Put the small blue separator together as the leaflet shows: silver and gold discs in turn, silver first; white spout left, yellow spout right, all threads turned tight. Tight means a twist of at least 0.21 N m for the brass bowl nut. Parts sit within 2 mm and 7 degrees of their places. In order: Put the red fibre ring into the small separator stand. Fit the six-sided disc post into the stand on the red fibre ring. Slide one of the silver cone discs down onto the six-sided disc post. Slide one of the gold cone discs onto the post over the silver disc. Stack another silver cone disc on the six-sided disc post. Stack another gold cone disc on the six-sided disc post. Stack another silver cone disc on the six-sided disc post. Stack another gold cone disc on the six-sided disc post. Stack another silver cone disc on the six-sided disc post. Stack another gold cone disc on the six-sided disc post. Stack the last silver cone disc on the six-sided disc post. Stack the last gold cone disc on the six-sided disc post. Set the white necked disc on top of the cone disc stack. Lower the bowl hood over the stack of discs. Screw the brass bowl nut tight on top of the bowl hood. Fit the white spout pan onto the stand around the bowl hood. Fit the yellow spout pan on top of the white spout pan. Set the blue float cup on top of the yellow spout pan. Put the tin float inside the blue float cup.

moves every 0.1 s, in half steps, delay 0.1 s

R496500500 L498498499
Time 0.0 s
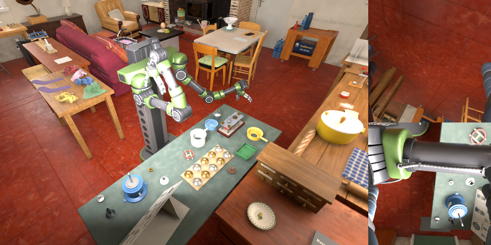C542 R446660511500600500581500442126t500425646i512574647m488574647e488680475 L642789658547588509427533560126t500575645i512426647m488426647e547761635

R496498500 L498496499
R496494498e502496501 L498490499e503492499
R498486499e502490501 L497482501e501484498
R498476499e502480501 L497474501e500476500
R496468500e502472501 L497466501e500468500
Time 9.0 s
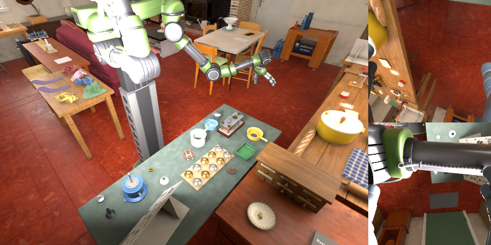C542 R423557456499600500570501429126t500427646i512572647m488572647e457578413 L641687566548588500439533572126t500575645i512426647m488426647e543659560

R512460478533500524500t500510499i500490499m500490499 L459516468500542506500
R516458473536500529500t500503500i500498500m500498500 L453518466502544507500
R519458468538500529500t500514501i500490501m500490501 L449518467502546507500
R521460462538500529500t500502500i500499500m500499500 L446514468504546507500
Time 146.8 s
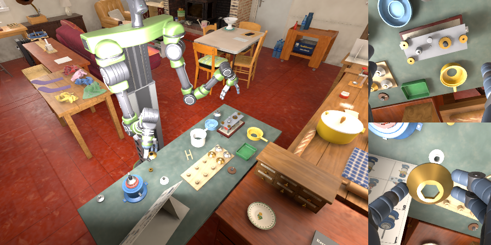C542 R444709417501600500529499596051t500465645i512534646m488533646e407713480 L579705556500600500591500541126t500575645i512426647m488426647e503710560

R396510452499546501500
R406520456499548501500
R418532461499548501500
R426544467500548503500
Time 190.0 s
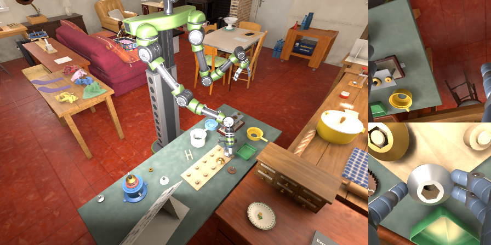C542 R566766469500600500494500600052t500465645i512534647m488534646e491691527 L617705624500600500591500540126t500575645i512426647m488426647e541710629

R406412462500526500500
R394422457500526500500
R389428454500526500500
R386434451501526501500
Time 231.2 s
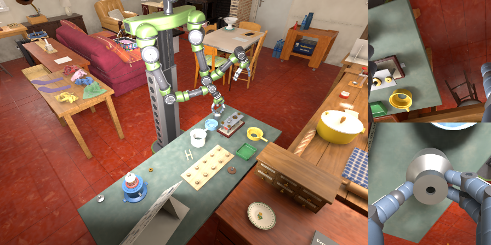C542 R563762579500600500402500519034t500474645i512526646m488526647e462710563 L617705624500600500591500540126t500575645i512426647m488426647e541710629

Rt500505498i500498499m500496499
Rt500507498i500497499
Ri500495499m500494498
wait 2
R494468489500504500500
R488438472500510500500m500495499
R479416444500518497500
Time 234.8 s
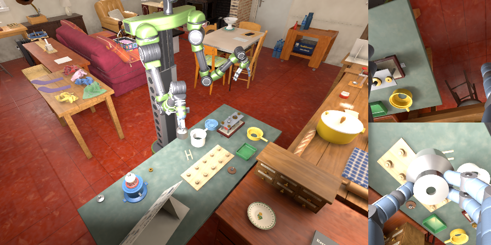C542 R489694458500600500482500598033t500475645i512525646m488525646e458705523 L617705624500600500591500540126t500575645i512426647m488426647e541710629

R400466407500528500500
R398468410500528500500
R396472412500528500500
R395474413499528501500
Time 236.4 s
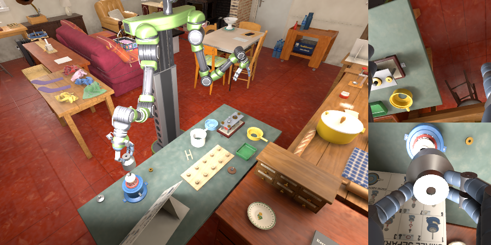C542 R418695404500600501540499592033t500475645i512525646m488525646e431687492 L617705623500600500591500540126t500575645i512426647m488426647e541710629

R484616496499520501500
R497610500499520501500
R502602504499518501500
R502582504499514501500
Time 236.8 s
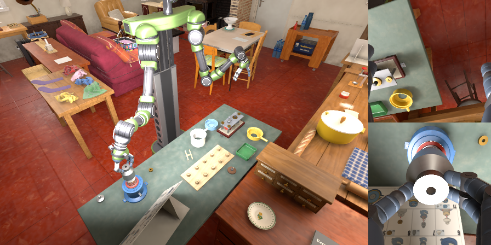C542 R413715402500600500550500586033t500475645i512525646m488525646e431691497 L617705623500600500591500540126t500575645i512426647m488426647e541710629

R502558504500510500500
R500530503
R500512503499504499500
R500502503
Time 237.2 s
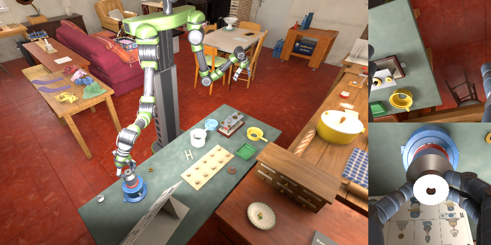C542 R414727402500600500556500583033t500475645i512525646m488525646e432694500 L617705623500600500591500540126t500575645i512426647m488426647e541710629

hold
hold
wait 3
R502494504
hold
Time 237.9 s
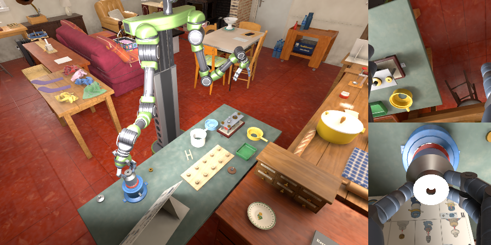C542 R414728402500600500557500582033t500475645i512525646m488525646e432694500 L617705623500600500591500540126t500575645i512426647m488426647e541710629

hold
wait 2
R499498504501500501500
R499502504
R499506504503500500500
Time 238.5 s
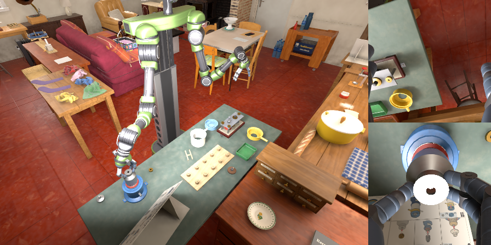C542 R414728402500600500557500582033t500475645i512525646m488525646e432694500 L617705623500600500591500540126t500575645i512426647m488426647e541710629

R499508501
R499510501
R499510501
R500512503
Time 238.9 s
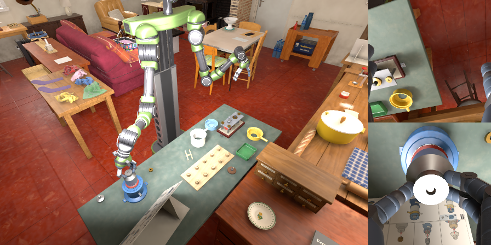C542 R414729402500600501557499582033t500475645i512525646m488525646e432694500 L617705624500600500591500540126t500575645i512426647m488426647e541710629

R500510503
R500508503
R500506503
hold
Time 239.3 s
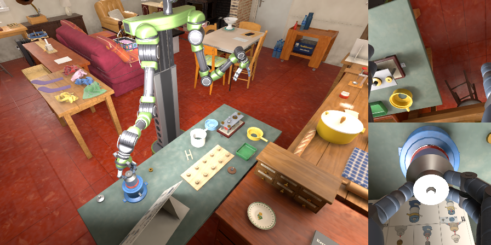C542 R414731402500600501557499582033t500475645i512525646m488525646e432694500 L617705623500600500591500540126t500575645i512426647m488426647e541710629

hold
hold
R500498503499500501500
R500500503
hold
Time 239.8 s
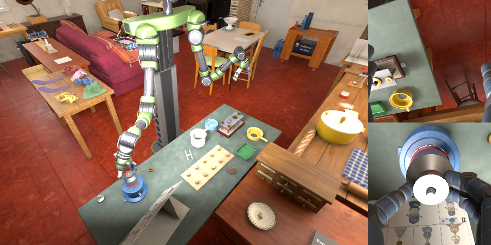C542 R414732402500600501557499582033t500475645i512525646m488525646e432695500 L617705623500600500591500540126t500575645i512426647m488426647e541710629

Rt500504499i500497499m500496499
Rt500501500i500499500m500499500
Rt500499500i500501500m500501500
Rt500498500i500502500m500502500
Rt500497500i500504500m500504500
Rt500496500i500505500m500504500
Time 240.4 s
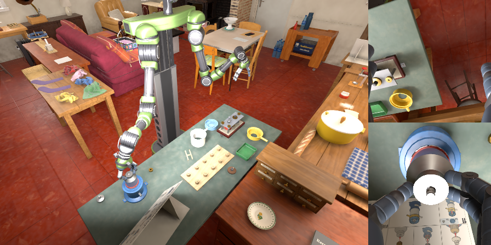C542 R414733402500600501557500582037t500473645i512527646m488527647e432695501 L617705624500600500591500540126t500575645i512426647m488426647e541710629

Rt500492500i500507500m500507500
Rt500493500m500506500
hold
Ri500502500
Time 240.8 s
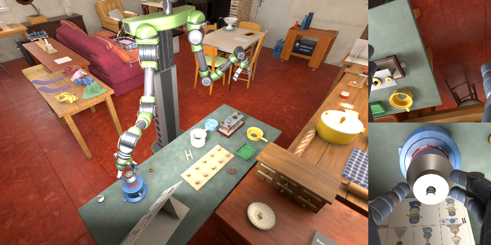C542 R414732402500600501557500582051t500466645i512533646m488533647e432695501 L617705624500600500591500540126t500575645i512426647m488426647e541710629

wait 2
R499468504
R502438510t500504500i500496500m500496500
R513418532t500503500i500498500m500498500
R527426559t500506499i500496500m500495499
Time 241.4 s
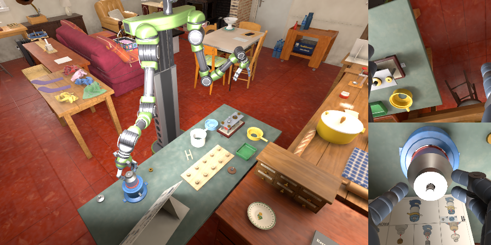C542 R414729403500600500557500582052t500465645i512534646m488534647e432694500 L617705623500600500591500540126t500575645i512426647m488426647e541710629

R539468584t500501500i500500501m500499500
R544516598t500504500i500497500m500497500
R547558601t500500501i500499500m500499500
R544580595t500503500i500497500m500498500
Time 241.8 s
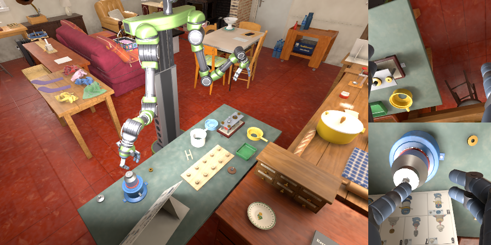C542 R419721414499600500557500582045t500469645i512531647m488531646e434700508 L617705624500600500591500540126t500575645i512426647m488426647e541710629

R540592588t500499500i500499500m500500501
R537598583
R536604578
R534606574
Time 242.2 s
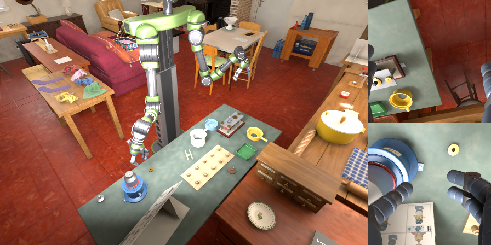C542 R426736429499600500557500582043t500470645i512529647m488530647e437708525 L617705624500600500591500540126t500575645i512426647m488426647e541710629

R530612567m500500499
R525612557
R515602539499500499500
R509584522
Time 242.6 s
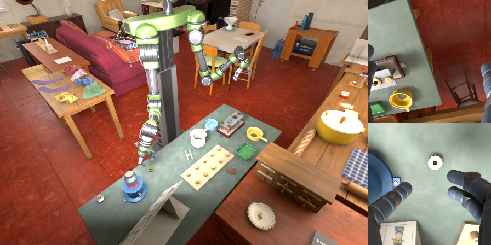C542 R431752439499600501557500582044t500469645i512529647m488530647e438712540 L617705624500600500591500540126t500575645i512426647m488426647e541710629

R502554510
hold
hold
hold
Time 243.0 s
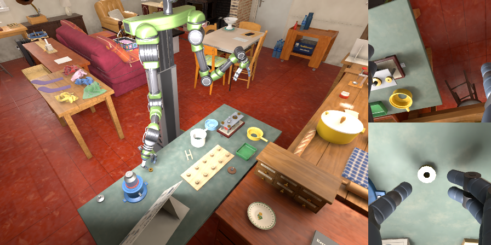C542 R433766443500600500557500582044t500469645i512529647m488530646e438713544 L617705624500600500591500540126t500575645i512426647m488426647e541710629

hold
hold
hold
R499500499
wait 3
R498524496
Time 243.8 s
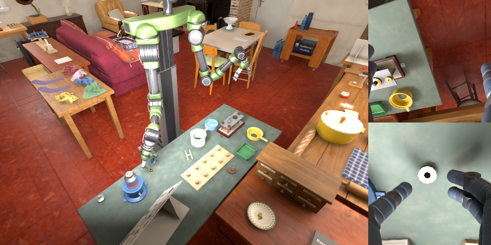C542 R433766443500600500557500582044t500469645i512529647m488530646e438713544 L617705624500600500591500540126t500575645i512426647m488426647e541710629

R497546492
R497562492
R497558494
R497540500
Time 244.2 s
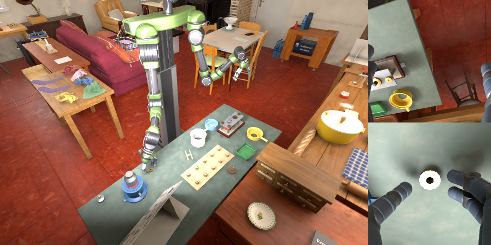C542 R433773442500600500557500582044t500469645i512529647m488530646e438713542 L617705624500600500591500540126t500575645i512426647m488426647e541710629

hold
R500506503
hold
hold
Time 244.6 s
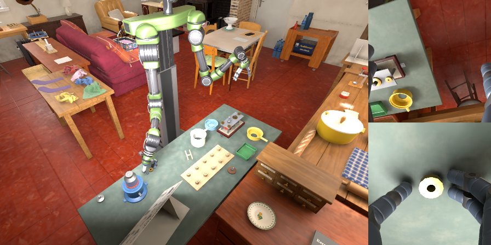C542 R432777442500600500557500582044t500469645i512529647m488530646e438712542 L617705624500600500591500540126t500575645i512426647m488426647e541710629

hold
Rt500508500i500492500m500492500
R499498501t500512500i500488500m500489500
Rt500511500i500489500m500489500
Rt500503500i500498500m500498500
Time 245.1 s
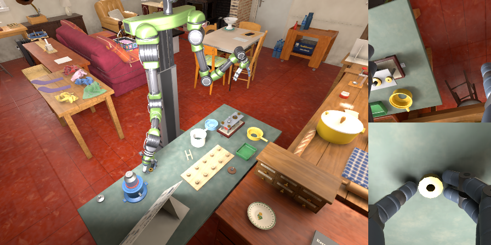C542 R433777442500600500557500582028t500478646i512522647m488523646e438712542 L617705624500600500591500540126t500575645i512426647m488426647e541710629

Rt500505498i500496499m500496499
Rt500506498i500495499m500496499
Rt500506498m500495499
Ri500495499
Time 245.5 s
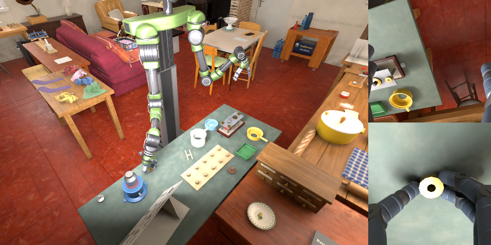C542 R432777442500600500557500582023t500480645i512519647m488520646e438712542 L617705624500600500591500540126t500575645i512426647m488426647e541710629

Rm500495499
hold
hold
R499466499500498500500
R496430496500496500500
